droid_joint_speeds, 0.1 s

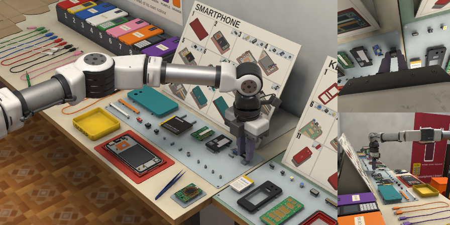R joints 7 88 96 53 88 85 136, 807 -367 34, 0 0 -100, -27 -96 0, 19. Torso joints 626. Camera -232 -897 949, 67 49 -56, 57 -82 -5

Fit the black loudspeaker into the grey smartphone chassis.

[-0.66, 0.12, -0.01, 1.13, -0.01, 0.02, -0.46, 1.00, 0.000]
